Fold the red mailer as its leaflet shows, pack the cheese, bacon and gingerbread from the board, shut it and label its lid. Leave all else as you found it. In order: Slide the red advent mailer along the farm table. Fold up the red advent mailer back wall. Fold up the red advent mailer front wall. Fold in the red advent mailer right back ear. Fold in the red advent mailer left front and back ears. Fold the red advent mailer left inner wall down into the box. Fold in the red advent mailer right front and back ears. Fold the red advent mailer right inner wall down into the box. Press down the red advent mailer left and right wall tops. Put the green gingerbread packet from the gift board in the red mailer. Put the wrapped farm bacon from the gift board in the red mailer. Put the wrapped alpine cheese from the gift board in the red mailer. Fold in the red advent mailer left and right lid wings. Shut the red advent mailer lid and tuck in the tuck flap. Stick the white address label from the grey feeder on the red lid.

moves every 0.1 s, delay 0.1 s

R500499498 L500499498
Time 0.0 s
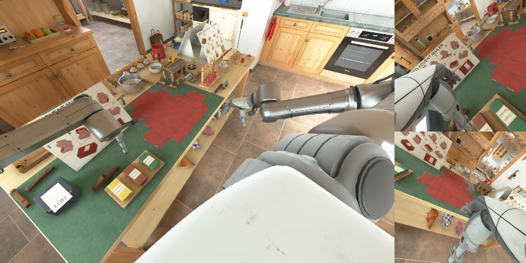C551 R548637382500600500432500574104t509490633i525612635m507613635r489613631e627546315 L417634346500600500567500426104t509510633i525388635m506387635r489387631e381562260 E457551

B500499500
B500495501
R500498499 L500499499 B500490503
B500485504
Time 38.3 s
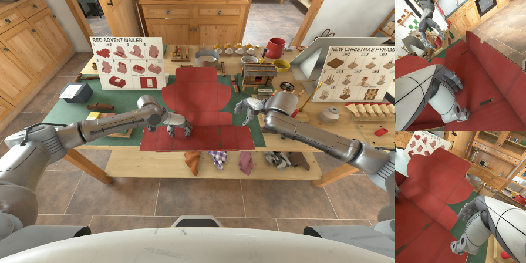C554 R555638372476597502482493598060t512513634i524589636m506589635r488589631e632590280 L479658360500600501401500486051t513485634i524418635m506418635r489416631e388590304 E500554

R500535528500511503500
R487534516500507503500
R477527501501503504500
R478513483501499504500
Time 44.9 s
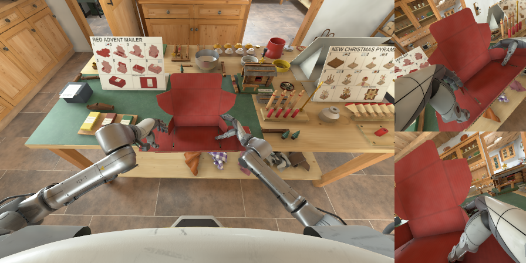C554 R529652367416546530519473594099t509494634i525611635m506609635r488609632e600631248 L462634339521597509472515405059t512487634i525411636m506411636r489411631e377613259 E500554

Rt499489497 L492499494499482497500e516516485
Ri500497500 L492499494499481497500e517516487
L492499494499481496500
Rt499490497 L493499495500482497500
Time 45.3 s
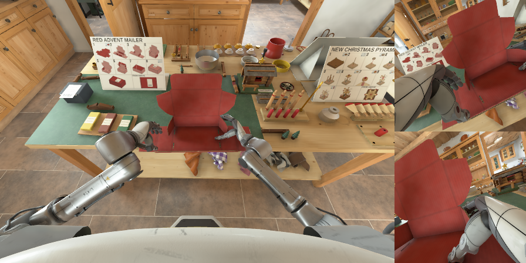C554 R529653367416546530519473594098t509494634i525607635m506609635r488609632e600631248 L458633337523596515503515401059t512487634i525411636m506411636r489411631e383620252 E500554

L495499496500487498500
Ri500500501
hold
hold
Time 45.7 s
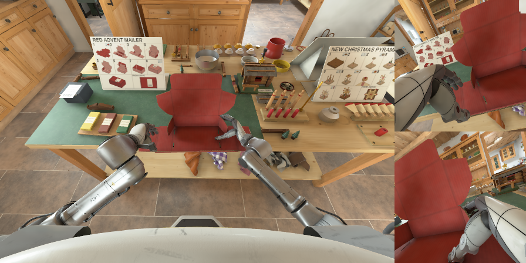C554 R529653367416546530519473594098t509494634i525608635m506609635r488609632e599631248 L456633336524595518518514403059t512487634i525411636m506411636r489411631e389625248 E500554

Ri501498500 L499520496503501501500
L498539493505501501500e500503463
Rt499491497i501498500 L498544497504499501500e503504469
L498537508501498500500
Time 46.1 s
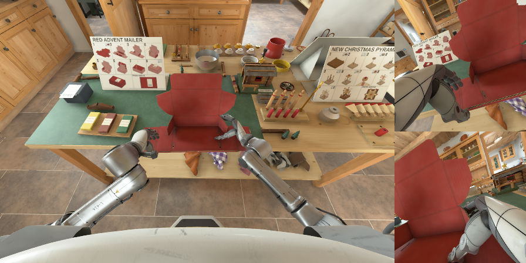C554 R529653367416546530519473594098t509494634i525608635m506609635r488609632e599632248 L456643335523595522517518403059t512487634i525411636m506411636r489411631e389626241 E500554

Rt499491497 L498524522498496499500
Rt499492498 L498509532495493499500t500502500i500499500m500498500r500498500
Rt499493498i500499500 L501499535492491498500t499505500i500495500m500495500r500495500
Rt499494499 L506495534491490497500t499509500i500492500m500492500r500492500
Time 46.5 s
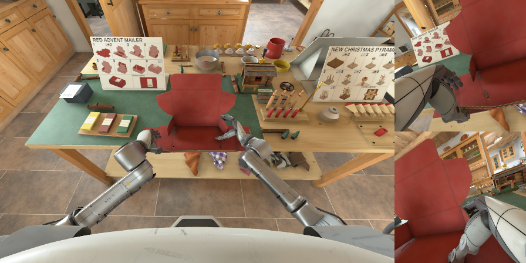C554 R529653367416546530519473594098t509494633i525608635m506609635r488609632e600632248 L455651344522596519525514404062t512488634i525411636m506410636r489410631e393628244 E500554

L514494531491493498500t498512499i500490500m500490500r500490500e522502545
Rt499495499 L520493527492499498500t498514499i500489500m500489500r500489500e519498544
Rt499495499 L524495519496506500500t498516498i500489500m500489500r500489500e511496533
L523498510500512501500t498516497i500489500m500489500r500490500
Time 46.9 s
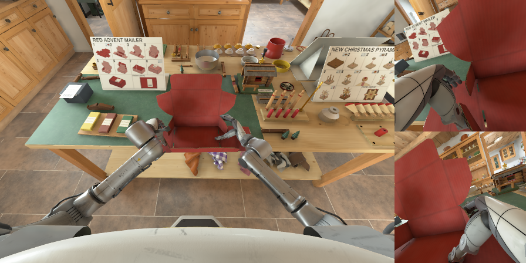C554 R529653367416546530519473594097t509495634i525608635m506609635r488609632e600631248 L460650355525596510531502405085t510501634i525400636m506400636r489399631e402629261 E500554

Rt499495499 L518504500503516503500t498511497r500493500
L513509495505517504500
L512511494505515503500t500501499
Ri500500501 L516510496504511502500t500498500
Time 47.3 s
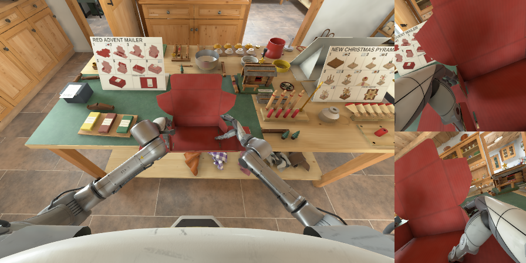C554 R529653367416546530519473594097t510495634i525608635m506609635r488609632e600631248 L468651357522597507511505401104t508517631i525389635m506389636r489389632e400627266 E500554

L521508499503507501500t501496501
Rt499494498 L525504502t501494501
Ri500497501 L528502501501500499500t501492503
Rt499494498i500496501 L525501500t501493503
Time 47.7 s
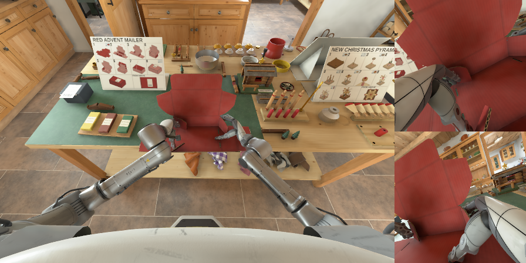C554 R529653367416546530519473594099t509495634i525611635m506609635r488609632e600631248 L477654356521597509499509400104t509511631i524390635m506389636r489389632e403628267 E500554

Ri500496501 L515500500501499500500t501494502
Ri500496500 Li501498500
Rt499495499i500496500 Lt500499500
hold
